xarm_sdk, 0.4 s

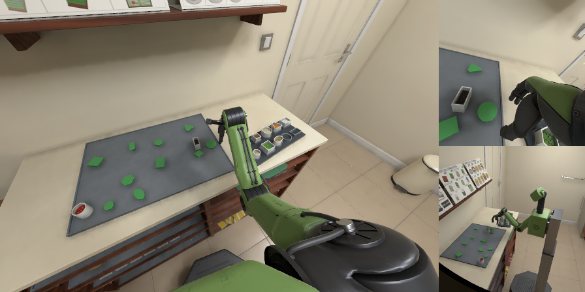R 611 -189 92, 5 16 -99, 93 -36 -1, 57, tips 15 11 124, 24 83 125, 6 83 125, -10 40 66. Base. Head -18 48. Camera 125 -25 592, 64 -21 -74, -31 -95 0
arm.set_servo_cartesian([611.4, -189.4, 91.8, -179.2, -9.8, 68.6])
arm.set_gripper_position(504)
arm.move_thumb(14.8, 10.6, 124.4)
arm.move_index(23.5, 82.6, 125.4)
arm.move_middle(5.8, 82.5, 125.2)
arm.move_ring(-10.0, 40.3, 66.1)
base.move(0.0, 0.0, 0.0)
head.move(-18.0, 48.1)

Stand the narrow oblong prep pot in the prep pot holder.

arm.set_servo_cartesian([645.6, -107.2, 88.5, -179.9, -9.0, 85.1])
arm.move_thumb(14.9, 10.5, 124.4)
arm.move_index(23.6, 82.0, 125.4)
arm.move_middle(5.8, 82.7, 125.2)
arm.move_ring(-10.0, 40.3, 65.4)
base.move(0.1, 0.0, 0.0)
head.move(-17.9, 48.1)
